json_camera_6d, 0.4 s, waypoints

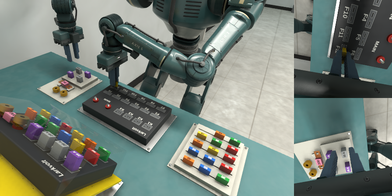R -323 -179 808, -7 78 62, 54 -49 68, 28. L -126 -64 709, -7 79 61, -54 49 -69, 8. Base. Camera 1265, 7 -79 -61
{"right": {"position": [-0.323, -0.179, 0.808], "rotation": [-0.839, -0.381, 0.390, 0.541, -0.492, 0.682], "gripper": 0.028}, "left": {"position": [-0.126, -0.064, 0.709], "rotation": [0.840, 0.376, -0.390, -0.538, 0.490, -0.686], "gripper": 0.008}, "base": [0.000, 0.000, 0.000]}

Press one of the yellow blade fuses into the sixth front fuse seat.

{"right": {"position": [-0.323, -0.178, 0.808], "rotation": [-0.839, -0.381, 0.390, 0.541, -0.492, 0.682], "gripper": 0.028}, "left": {"position": [-0.127, -0.047, 0.722], "rotation": [0.840, 0.376, -0.390, -0.538, 0.490, -0.686], "gripper": 0.000}, "base": [0.000, 0.000, 0.000]}
